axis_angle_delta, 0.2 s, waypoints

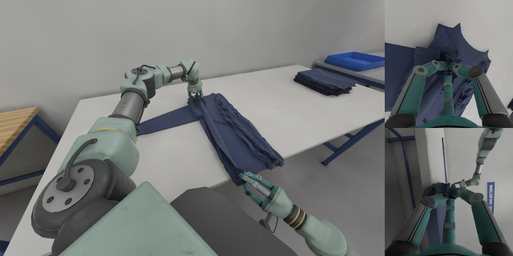R 374 55 36, 10 99 0, 57 -6 82, 0, tips 0 -4 148, 13 5 147, -3 6 149. L 684 525 62, 43 17 -89, 76 46 46, 6, tips 0 8 146, 10 -7 146, -9 -8 146. Base. Head 41 43. Camera 89 55 487, 55 47 -68, 65 -76 0

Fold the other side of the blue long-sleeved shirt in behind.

right position: 0.6 -0.5 -0.5; rotation: 0.12 0.99 -0.11 6.9; gripper: 2.0; thumb: 0.0 2.1 -1.3; index: -2.3 -1.1 -1.5; middle: 2.4 -1.8 -2.0
left position: 1.2 -0.4 -1.3; rotation: 0.35 -0.94 0.01 1.5; gripper: 0.0; thumb: 0.0 -1.2 -0.7; index: -1.6 1.0 -1.0; middle: 1.5 1.1 -1.0
base: 0.0 0.0 0.0
